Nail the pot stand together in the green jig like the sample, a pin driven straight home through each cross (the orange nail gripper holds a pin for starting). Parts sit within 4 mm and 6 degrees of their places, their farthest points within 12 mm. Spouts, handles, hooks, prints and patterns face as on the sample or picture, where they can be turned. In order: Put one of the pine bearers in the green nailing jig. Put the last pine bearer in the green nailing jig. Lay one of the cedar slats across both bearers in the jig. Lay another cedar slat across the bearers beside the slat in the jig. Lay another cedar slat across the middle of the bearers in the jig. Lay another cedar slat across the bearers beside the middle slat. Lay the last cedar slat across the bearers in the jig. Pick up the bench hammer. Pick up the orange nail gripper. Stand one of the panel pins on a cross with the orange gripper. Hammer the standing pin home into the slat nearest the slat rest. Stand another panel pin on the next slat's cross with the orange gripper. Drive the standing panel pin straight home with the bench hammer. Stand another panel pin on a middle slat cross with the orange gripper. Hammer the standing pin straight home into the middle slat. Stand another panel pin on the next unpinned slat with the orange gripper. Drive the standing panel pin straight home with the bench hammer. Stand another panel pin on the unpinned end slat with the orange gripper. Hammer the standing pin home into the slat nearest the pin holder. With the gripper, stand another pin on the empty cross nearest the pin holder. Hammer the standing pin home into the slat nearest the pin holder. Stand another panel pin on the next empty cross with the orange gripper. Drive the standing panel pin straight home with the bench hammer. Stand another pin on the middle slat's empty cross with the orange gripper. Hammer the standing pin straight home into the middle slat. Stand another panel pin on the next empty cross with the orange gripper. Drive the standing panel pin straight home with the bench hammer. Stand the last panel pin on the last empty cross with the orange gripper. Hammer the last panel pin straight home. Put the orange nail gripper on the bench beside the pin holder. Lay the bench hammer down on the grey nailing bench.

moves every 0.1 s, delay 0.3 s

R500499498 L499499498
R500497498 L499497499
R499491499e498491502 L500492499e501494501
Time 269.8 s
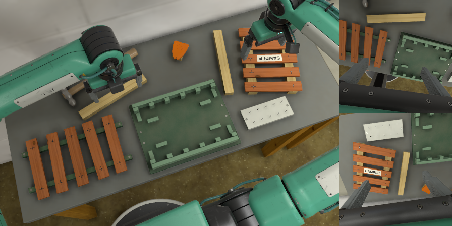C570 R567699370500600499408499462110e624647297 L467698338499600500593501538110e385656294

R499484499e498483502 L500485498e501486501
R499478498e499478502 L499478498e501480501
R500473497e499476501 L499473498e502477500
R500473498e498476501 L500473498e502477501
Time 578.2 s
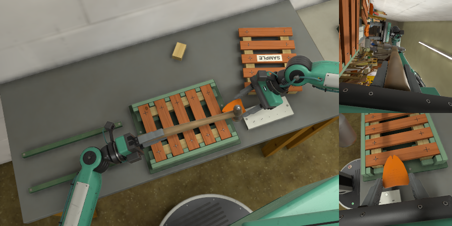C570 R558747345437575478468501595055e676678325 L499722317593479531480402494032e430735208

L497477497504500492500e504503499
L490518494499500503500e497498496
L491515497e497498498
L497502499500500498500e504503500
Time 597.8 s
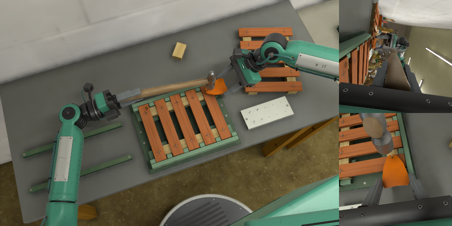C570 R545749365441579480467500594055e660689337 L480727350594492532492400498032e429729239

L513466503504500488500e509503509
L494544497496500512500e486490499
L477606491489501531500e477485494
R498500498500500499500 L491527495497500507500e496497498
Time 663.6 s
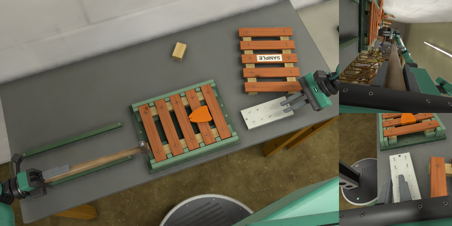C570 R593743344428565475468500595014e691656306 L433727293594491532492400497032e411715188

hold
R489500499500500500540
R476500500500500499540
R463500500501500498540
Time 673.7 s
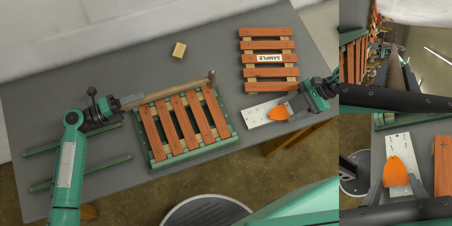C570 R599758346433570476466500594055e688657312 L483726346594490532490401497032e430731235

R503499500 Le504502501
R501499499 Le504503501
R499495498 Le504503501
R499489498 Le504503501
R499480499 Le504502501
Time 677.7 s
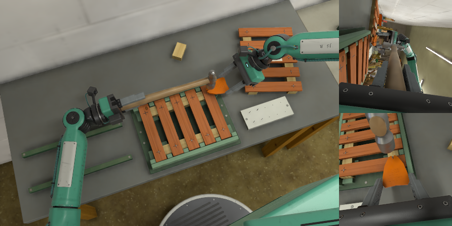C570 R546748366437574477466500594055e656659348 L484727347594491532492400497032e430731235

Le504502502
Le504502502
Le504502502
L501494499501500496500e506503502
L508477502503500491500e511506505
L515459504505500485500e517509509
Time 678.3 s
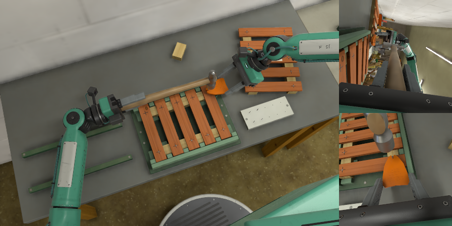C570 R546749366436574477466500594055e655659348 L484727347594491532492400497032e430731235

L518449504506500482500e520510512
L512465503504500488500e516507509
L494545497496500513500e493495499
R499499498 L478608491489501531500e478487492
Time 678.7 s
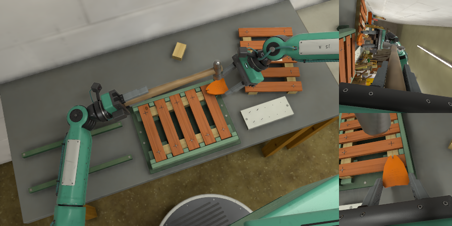C570 R546749366437574477466500594055e655659348 L488716348592478532479402494032e433733236

L491530495497500507500e494498498
R498499498501500499500 L514416504510500473500e521511510
L508470500503500493500e505502504
R502499499501500499500 L485572491493501520500e488492495
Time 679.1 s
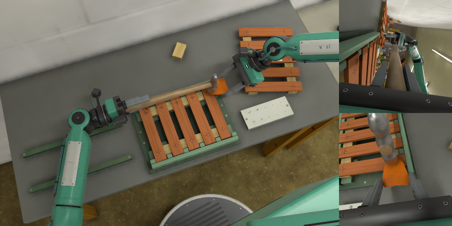C570 R546749365437574477466500594055e655659348 L485735347595497532497400499032e431731236

L485547493495500513500e490495495
L500450501506500484500e510506504
R500499499500500499500 L504454500504500487500e507504503
L493501495500501499500e500500499
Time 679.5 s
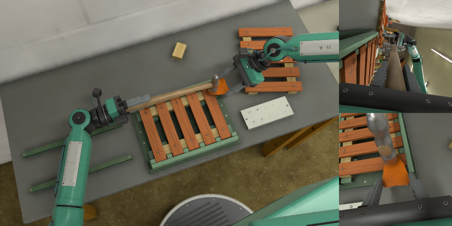C570 R547749365437575478466499594055e655659349 L485735347595499532499400499033e431731236

L490521494498500504500e496498497
Le501501499
Le506503501
Le505503503
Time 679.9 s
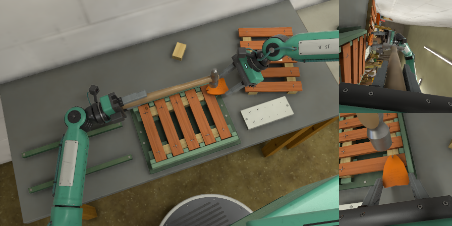C570 R546749366438575478466500594055e654658349 L484726347594492532492400498032e431731236

Le504503503
Le504503502
Le505502502
Le505502502
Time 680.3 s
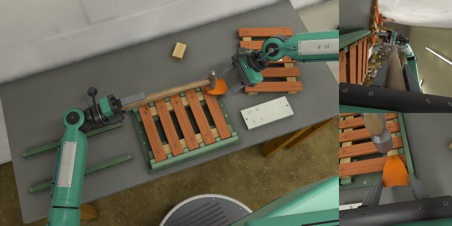C570 R546749365438575478466500594055e654658349 L484727347594491532492400498032e430731235

L504487501502500494500e508504505
L511468505504500488500e514507509
L516453507506500483500e519509513
L516449505506500482500e521510513
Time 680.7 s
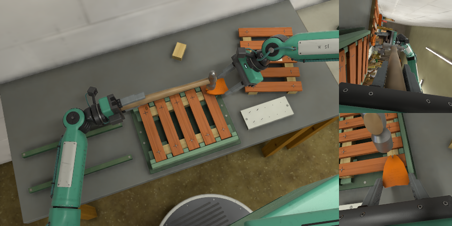C570 R546749366438575478466500594055e654658349 L484727347594491532491400498032e430731235

L504501500500500499500e505502504
L484593492490501527500e482489494
L481581492492500523500e483490494
R498499499501500499500 L504457501506500485500e513507505
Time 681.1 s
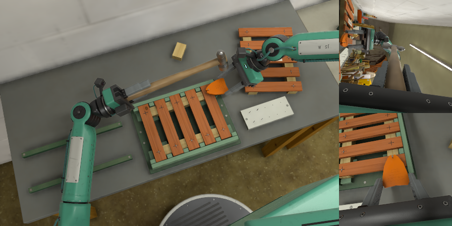C570 R546749365438575478466500594055e655658349 L490710350590471532473404491032e436734238

L515432503507500479500e517510508
R502499498 L494532495497501509500e495497499
L483577492492500521500e485492493
R497499499500500499500 L493490497501500496500e501501500
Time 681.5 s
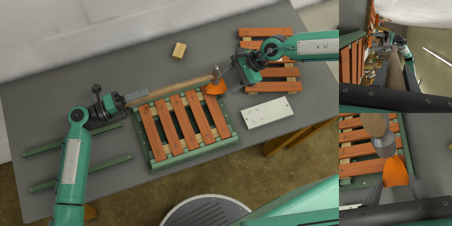C570 R545749366439576478466500594055e654658349 L488717349593480532481402494032e432732237

L504444500506500482500e512506503
R502499498501500499500 L497477497503500492500e504502501
L491518494498500503500e497499497
L491516496e497499499
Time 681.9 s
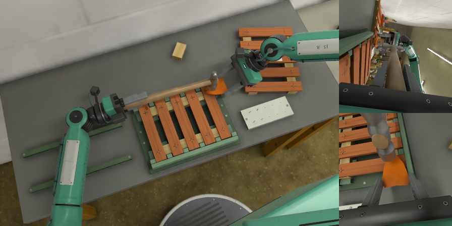C570 R545749366439576478466500594055e654658349 L486724349594488532489401497032e431731236

Le503502501
Le506503502
Le505502502
Le504502502
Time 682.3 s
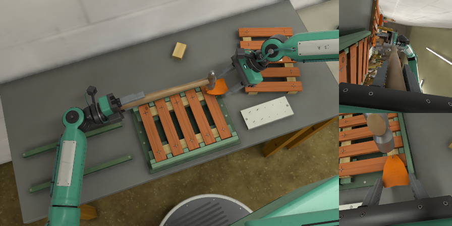C570 R546749365440577479466499594055e654657349 L483727347594491532492400498032e430731236

Le504503502
L504486500502500494500e508504504
L512466504504500488500e514507508
L517452505506500484500e519509512
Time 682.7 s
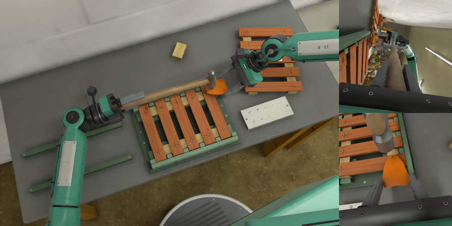C570 R546749365439577479466499594055e654657349 L483727347594491532491400498032e430731236

L517449504506500483500e521510512
L505500500501500498500e505502504
L484594493491501526500e482490494
L481582493491500523500e483490494
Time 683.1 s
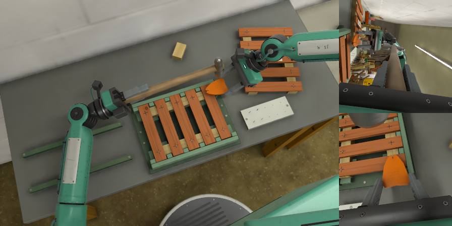C570 R546749365440577479466499594055e654657349 L488713349592476532477403493032e434733238

R498498499500500499500 L504456501505500485500e513507505
L516431503507500479500e517509508
L494531495498501508500e496497499
R500500498500500499500 L481577492492500521500e485492493
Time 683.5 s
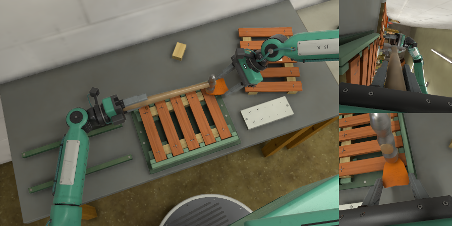C570 R546749365440577479466500594055e654657349 L485732349594495533495400500032e431731237

L492491497501500496500e501501500
L505443500506500483500e511506504
L498476496503500492500e505503501
L491518494498500503500e498499497
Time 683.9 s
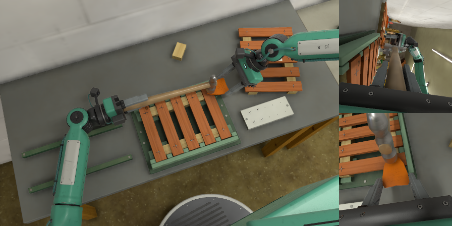C570 R546749365441578479466500594055e653657350 L484733348594497533496400500032e431731237

R499499499 L492516496e498499499
R498499499501500499500 Le503502502
L500497499e505503502
Le505502503
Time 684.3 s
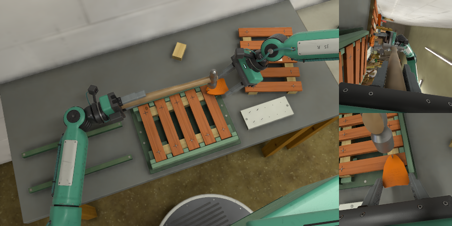C570 R546749365441578479466500594055e653656350 L484727348594492532492400498032e430731236

Le504502502
Le504503502
Le504503502
Le505502502
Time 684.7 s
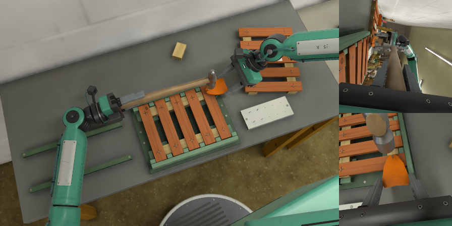C570 R546749365441578479466499594055e653656350 L483727348594491533491400498032e430731236

L501494499e506502503
L507478501503500491500e510506505
L513461503505500485500e516509508
L516452504506500483500e520510511
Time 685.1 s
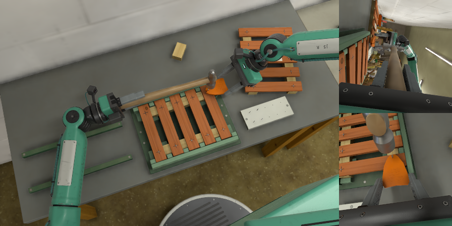C570 R546749365441578479466499594055e653656350 L483727348594491533491400498032e430731236

L512466503504500488500e515506509
L494545497496500512500e493496499
L479608491489501531500e479488493
L491529496497500507500e495497498
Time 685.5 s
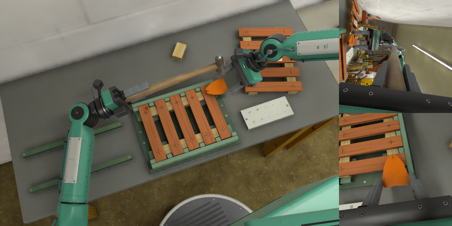C570 R546749365441578479466499594055e653656350 L489712350591474532475403492032e435733238

L513415504510500473500e522511510
L508472500503500494500e504502504
R499499499500500500500 L484574491493501521500e486492495
L485544493495500512500e490495495
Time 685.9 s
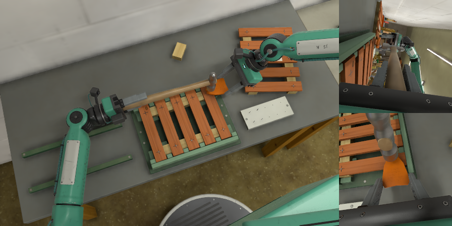C570 R546749365442579479466500594055e653656350 L488719350593482533482402495032e434733238

L501445501506500483500e510505504
L505451500504500487500e506503503
L493499494501501498500e500500499
R499500498500501500500 L489521494498500504500e497499497
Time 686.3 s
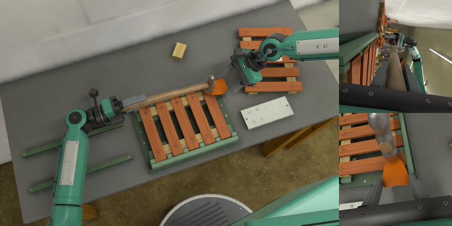C570 R546749365443579479465500594055e653656350 L485731348594493533493400499032e431731236

Le502501500
L500498499e506503502
Le505503503
Le504503502
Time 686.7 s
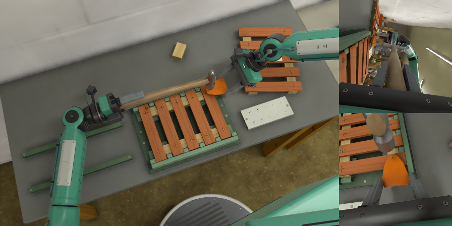C570 R546749365442579479466500594055e653656350 L483727348594492533492400498032e430731236

Le504502502
L499497498e505502502
L501494498502500496500e506503503
L508479501503500491500e511507505
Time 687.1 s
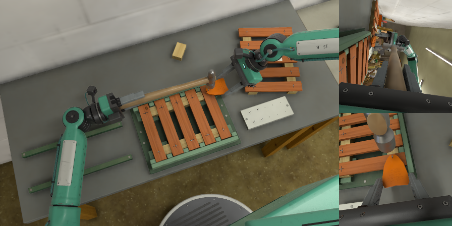C570 R546749365442579479466500594055e653656350 L483727348594491533491400498032e430731236

L516461503505500486500e517510508
L518452504506500483500e521510511
L513466502505501487500e516507509
L494545497496501512500e493496499
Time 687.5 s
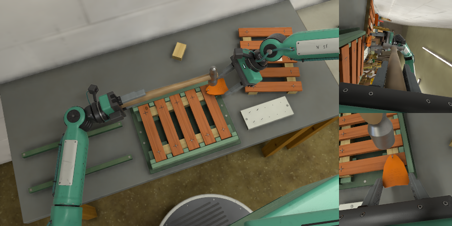C570 R546749365442579479466500594055e653656350 L485722348593485533485401496032e431731236

L478607491489500531500e478488492
R498499499 L490527496497499507500e494497497
L513417503509500473500e521511509
R499500499 L507475500502501494500e505502504
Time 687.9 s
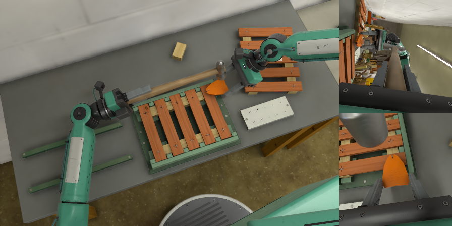C570 R546749365442579479466500594055e653656350 L488728349594489532490401497032e434733238

L484577492492501522500e487492496
R498501499 L491527496497499506500e496498497
L511418504510500474500e520510509
L507475500503500494500e504501504
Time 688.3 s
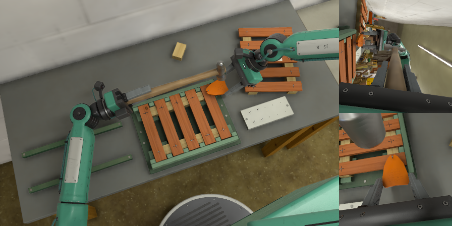C570 R546749365442579479466500594055e652656350 L488727349594489532489401498032e434733238

R499500498 L485576492492501521500e488492496
L491527496497500506500e496498498
R497500498 L511417504510500474500e520510509
L507475500502500494500e504502503
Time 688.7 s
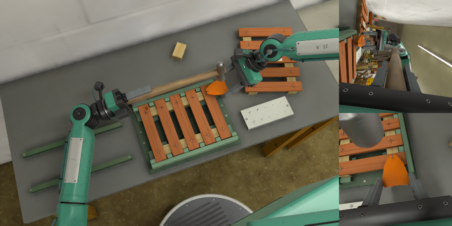C570 R546750365442579479466500594055e652656350 L488728349594489533490401497032e434733238

R498500498 L486575492492500521500e488493496
R497501498 L491527496497500506500e496498497
L510417504510500474500e520510509
R498500498 L507475500503500493500e506503503
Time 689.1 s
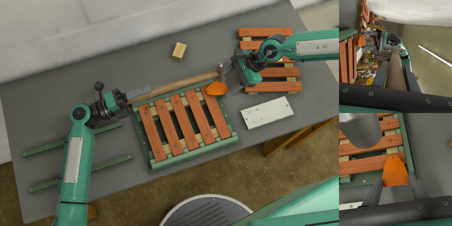C570 R546750365442579479466500594055e652656350 L488728349594490532490401498032e434733238

L485578491492500520500e489494495
L492526496497500506500e496498498
R497500498 L511416504509500474500e520510510
L507471500503500491500e506503504
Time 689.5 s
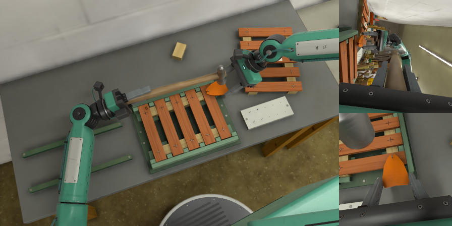C570 R546750365442579479466500594055e652656351 L488728349594490533491400497032e434733238

R498501498 L484577491492501520500e488493495
R497501498 L485547493495500512500e491496496
L501448500506500483500e511506504
L506452499505500486500e508505503
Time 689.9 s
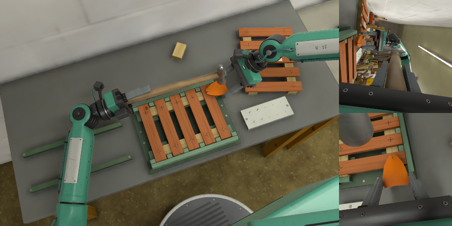C570 R546751365442579479467500594055e652656351 L487728349594489533490401497032e434732238

L494500495500501498500e501500500
R497500498 L489521495498500504500e497499498
Le502501500
L500498498
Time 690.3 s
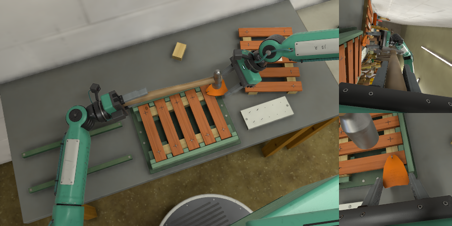C570 R546751366442579479467500594055e652656351 L486724348594488532488401497032e432732237

hold
hold
hold
R498499495501507500500
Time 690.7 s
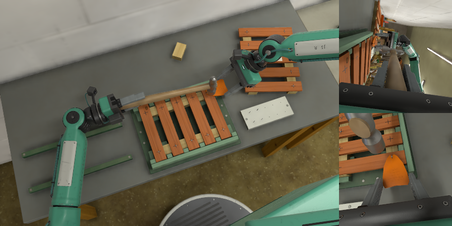C570 R546751366442579479466501594055e652657351 L484729347594493533493400498032e430731236

R499499492501515500500e506498496
R499499491500519501500e509497495
R499499491500519501500e504497497
R499498491500518501500e503495499
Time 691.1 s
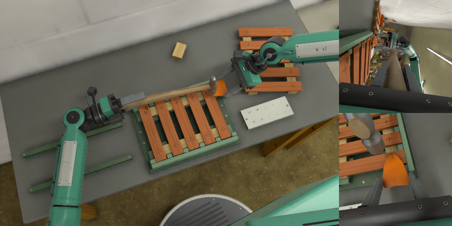C570 R546751364441580486477500597055e653655350 L483729348594493533493400498032e430731236

R499498491500518501500e506503496 Le504502502
R500498492500515501500
R503497494500511501500
R505498496500506501500
